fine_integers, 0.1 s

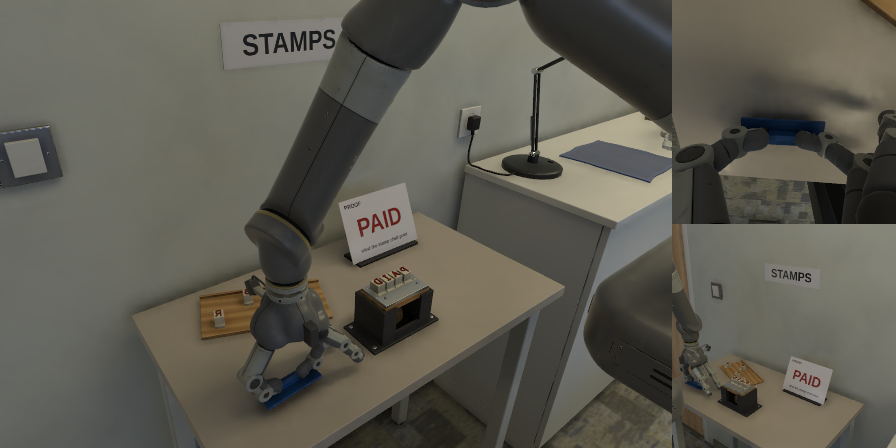R 478 340 23, 0 0 -100, 6 -100 0, 30, tips 0 -30 158, 30 117 163, 0 23 160, -30 117 163. Base. Camera 0 613 599, 71 -53 -47, -59 -81 2
47767,33973,2295,31400,967,34,2953,0,-2960,15797,3035,11716,16316,0,2323,15982,-3034,11738,16283,0,0,0

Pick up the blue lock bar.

47719,33681,6077,31396,970,27,1453,0,-2560,15697,3034,10916,16916,0,1863,15815,-3034,10938,16883,0,0,0
